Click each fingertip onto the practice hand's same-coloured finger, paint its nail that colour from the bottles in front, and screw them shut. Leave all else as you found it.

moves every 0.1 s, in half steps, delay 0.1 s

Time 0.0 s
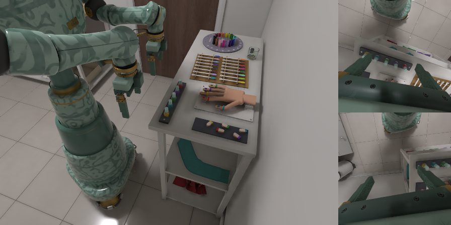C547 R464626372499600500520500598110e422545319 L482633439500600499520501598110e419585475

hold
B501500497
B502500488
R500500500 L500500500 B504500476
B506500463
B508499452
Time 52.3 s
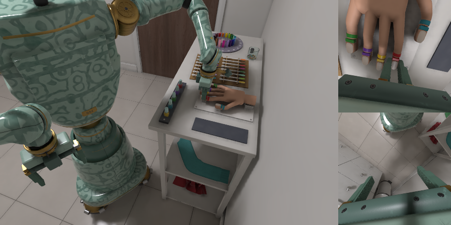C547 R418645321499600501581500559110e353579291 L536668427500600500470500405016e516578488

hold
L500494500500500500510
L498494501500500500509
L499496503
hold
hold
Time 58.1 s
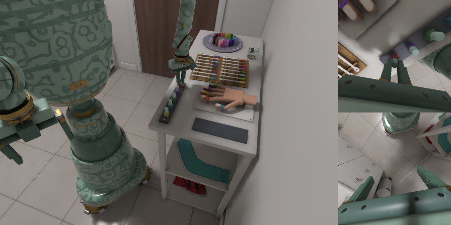C547 R418616321499600501581500559110e352543298 L509667454500600500418500443015e513550492

L500498500500382500500
L500498500500382500500
L500500500499382498500
L501500502499382498500
L501498502500382500500
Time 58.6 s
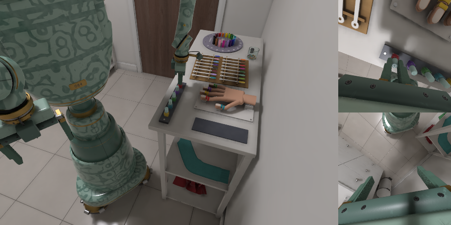C547 R418616321499600501581500559110e351543298 L509667454500600500510500400015e513550492

L501498502500380500500
L501498502502382499500
L501500502502382499500
L501500502500382500500
L499500503500382500500
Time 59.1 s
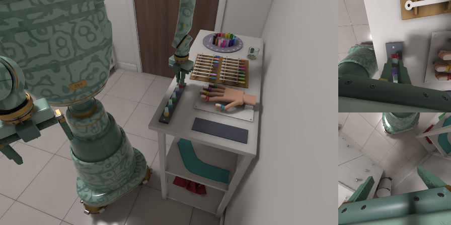C547 R418616321499600501581500559110e351543298 L509666453500600500592500461015e513550492

L499498503500382500500
L499498503500382500500
L499500503500382500500
L499500503500382500500
L499500503500382500500
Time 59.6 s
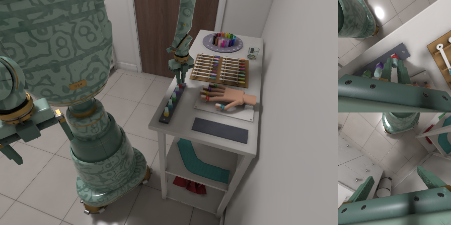C547 R418616321499600501581500559110e352543298 L509666453500600500579500561015e513550492

L498498501500380500500
L498498501500380500500
L498498501500382500500
L498500501500382500500
L498500501498382501500
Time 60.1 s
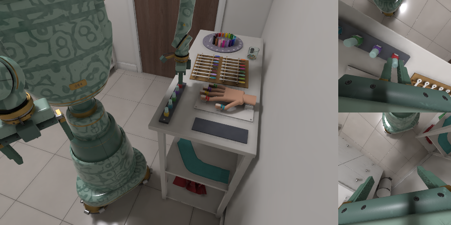C547 R418616321499600501581500559110e352543298 L509666454501600500485500599015e513550492

L498498501498390501500
L498498501500430500500
L497498499500472500510
hold
hold
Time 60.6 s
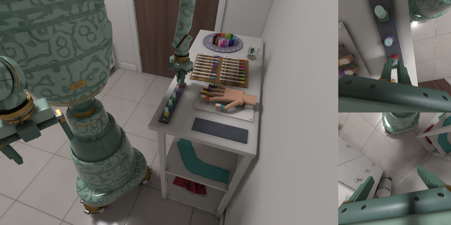C547 R418616321499600501581500559110e352543298 L509666454500600500429500570025e513550492

L500500500
hold
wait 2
L500500500500548500500
L500500500500598500500
L500500500501620502500
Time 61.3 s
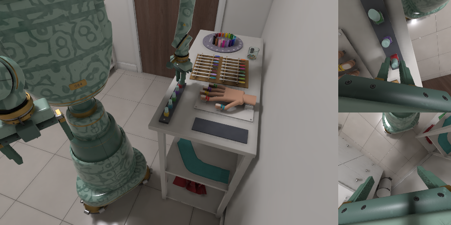C547 R418616321499600501581500559110e352543298 L509666454500600500456500590025e513550492

L500498500501622502500
L500498500500622500500
L500498500500622500500e498502505
L498500501500622500500
L500500500500622500500
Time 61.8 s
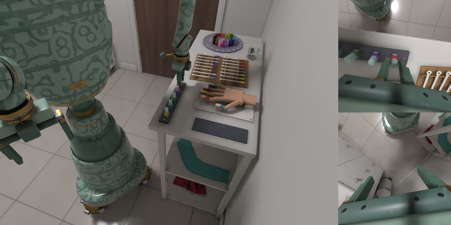C547 R418616321499600501581500559110e352543298 L509666453500600500560500580025e512550493

L499500503502622499500
L500500500502620499500
L499498498500620500500
L500500500501622502500
L500500500500622500500
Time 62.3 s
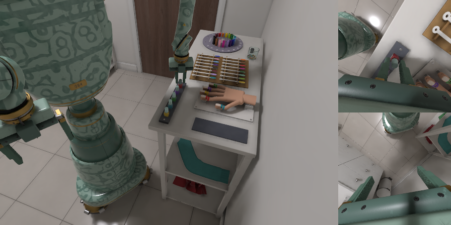C547 R418616321499600501581500559110e351543298 L509666453500600500599500484025e513550492

L498500501500622500500
L500498500500622500500
L501498502502622499500
L500498500500622500500
L500500500500622500500
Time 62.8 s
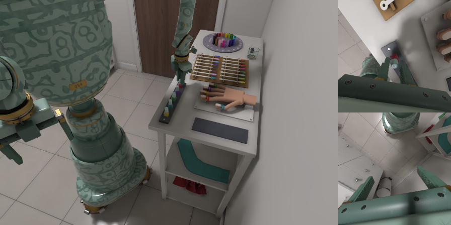C547 R418616321499600501581500559110e351543298 L509666454500600500531500405025e513550492

L500500500500622500500
L500500500500614500500
L500498500500572500500
L500500500500528500482
L498500501
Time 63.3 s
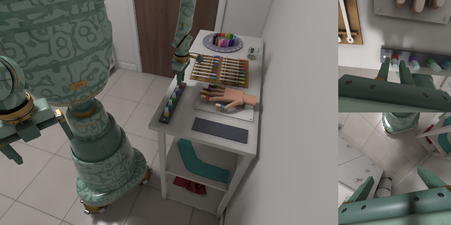C547 R418616321499600501581500559110e352543298 L509666453500600500456500410015e513549491

hold
hold
L498500501500492500500
L500500500500452500500
L500500500500406500500
L498500501500382500500
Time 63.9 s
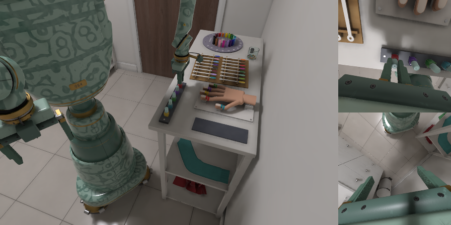C547 R418616321499600501581500559110e352543298 L509666454500600500469500405015e513549491

L498500501500378500500
L498500501500378500500
L500500500500378500500
L500500500500380500500
L500500500500380500500
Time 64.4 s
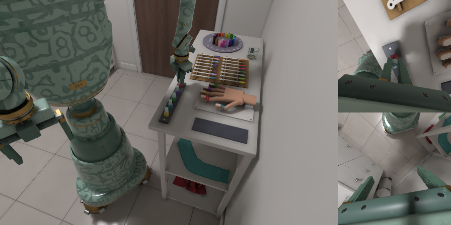C547 R418616321499600501581500559110e352543298 L509666454500600500576500435015e513549491

L500500500499378498500
L500500500499378498500e497504508
L500500500498378501500
L500500500498378501500
L500500500499378498500
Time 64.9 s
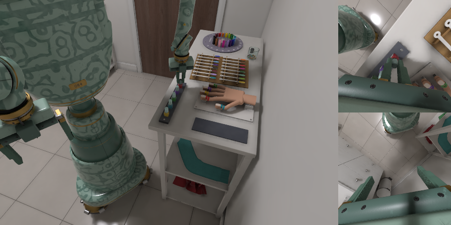C547 R418615321499600501581500559110e352543298 L509666454500600500592500538015e512550492

L500500500499378498500
L500498500500378500500
L500498500500378500500
L500498500500378500500
L500498500499378498500
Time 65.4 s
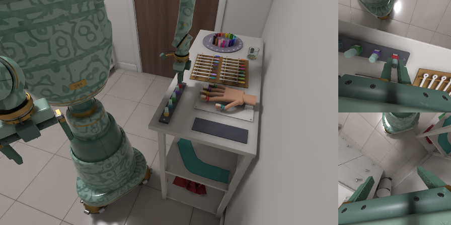C547 R418616321499600501581500559110e352543298 L509666454500600500508500600015e512550493

L501498502499378498500
L501496502500388500500
L500490500500428500500
L500482500500472500500
L500472500
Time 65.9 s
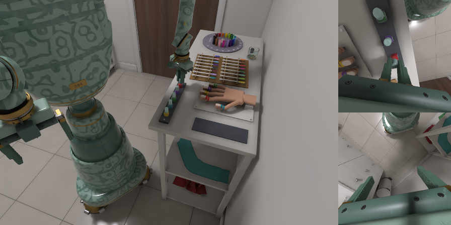C547 R418616321499600501581500559110e352543298 L509664454500600500430500571015e512548493

L498466501500500500500
L500464500
L499468498e489478510
L500480500e491488509
L498492501
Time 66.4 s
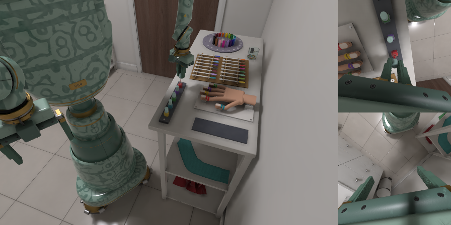C547 R418616321499600501581500559110e352543298 L509656453500600500429500571015e510542496

hold
L502498499
L509494491
L521488480
L541492461
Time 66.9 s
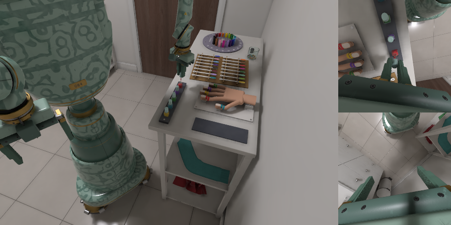C547 R418616321499600501581500559110e352543298 L510655452500600500429500571015e510542495

L559498448
L566502440
L569502436
L567502437
L564500441
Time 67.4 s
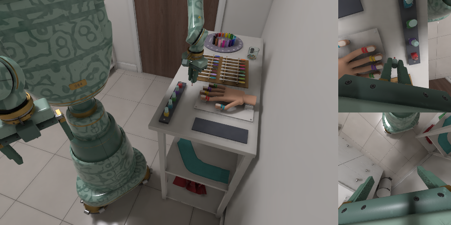C547 R418616321499600501581500559110e352543298 L526655438499600500429499571015e514553490

L553500453
L538500465
L520500481
hold
hold
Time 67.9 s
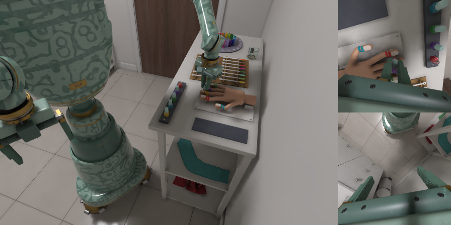C547 R418616321499600501581500559110e352543298 L536655429500600500429500571015e517559485

hold
hold
L505508497
L508518494
L506520495
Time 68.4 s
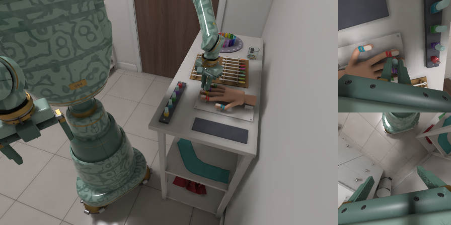C547 R418616321499600501581500559110e351543298 L537656428500600500429500571015e517561484

L501514497
L500506500
L496502502
L491502504500498500500
L481502507
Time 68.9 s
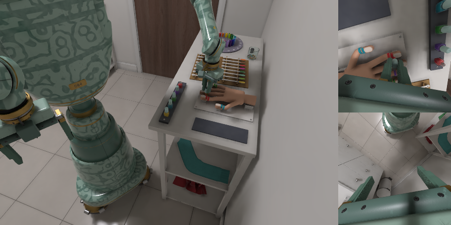C547 R418616321499600501581500559110e352543298 L537658428501600500429501571015e517561484

L475502508
L473502509
L479504502
L489504496
L493502495
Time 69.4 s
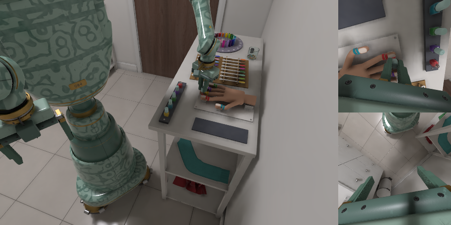C547 R418616321499600501581500559110e352543298 L533658429501600500429501570015e517560485

L495502494
L501504493
L507504492
L513504491
L519504488
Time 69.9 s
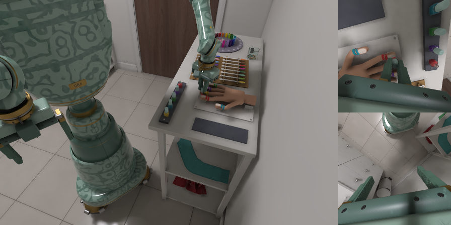C547 R418615321499600500581500559110e352543298 L534658429499600501429499570015e517561484

L520504490
L520504490
L512504492
L500504491
L491504496
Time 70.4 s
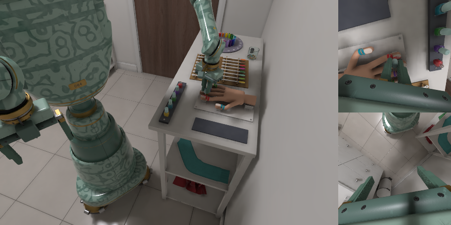C547 R418616321499600501581500559110e352543298 L537658427500600501429499570015e517563483

L482504500
L473504505
L472504507
L481504507
L492502506
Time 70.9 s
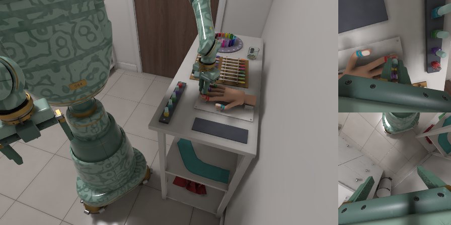C547 R418616321499600501581500559110e351543298 L533658427501600500429501570015e517561484

L498494505
L505484506
L516478505
L521482507
L516490505
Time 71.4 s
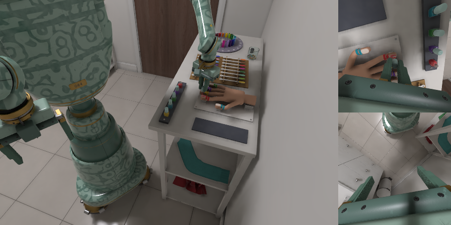C547 R418616321499600501581500559110e352543298 L535655428500600500429500570015e516559485

L506496504
hold
hold
L486510498
L476518496
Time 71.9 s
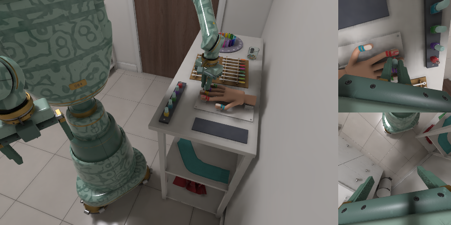C547 R418616321499600501581500559110e351543298 L536655429500600500429500570015e516559485

L479520497
L490516498
L496510500
hold
L502504499
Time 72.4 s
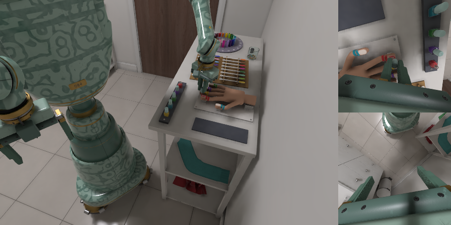C547 R418615321499600501581500559110e352543298 L533658428501600500429500570015e517561485

L506504499
hold
L506504499
L512504496
L517504494
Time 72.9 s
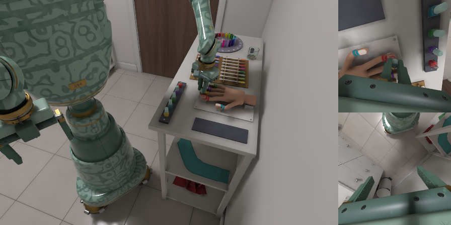C547 R418616321499600501581500559110e352543298 L533658428499600500429499570015e517561484

L521504489
L522504487
hold
L503504496
L497504499499502498500
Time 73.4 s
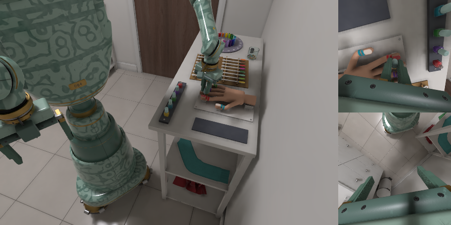C547 R418616321499600501581500559110e352543298 L536658426499600500429499570015e517563483

hold
L498496501
L497486504
L501480511
L502480517
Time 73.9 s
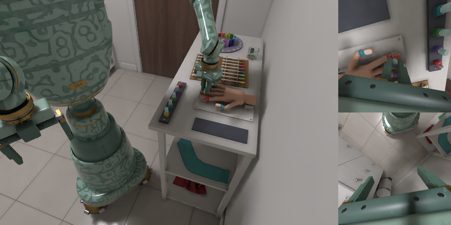C547 R418616321499600501581500559110e352543298 L536657427500600500429500571015e517561484

L500488513
hold
hold
hold
L485498514
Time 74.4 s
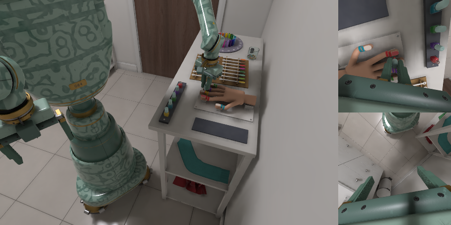C547 R418616321499600501581500559110e352543298 L536655429500600500429500571015e516559485

L466498530
L445498550
L432498561
L424498567
L424498567
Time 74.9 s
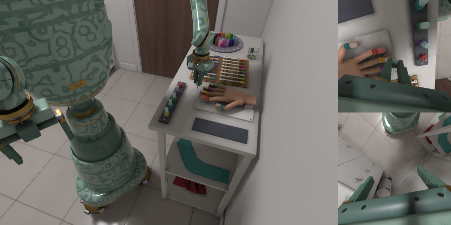C547 R418616321499600501581500559110e352543298 L524654440501600500429500571015e513548492

L429498563e479462524
L438500556
L460510536
L479518520
L492516506
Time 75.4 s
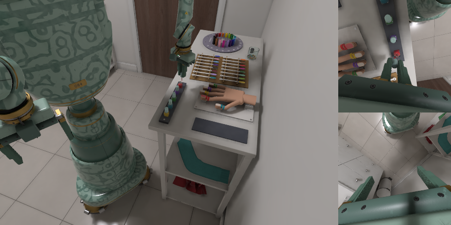C547 R418615321499600501581500559110e351543298 L509656453500600500429500571015e510543495

hold
hold
hold
L500514500
L501530502
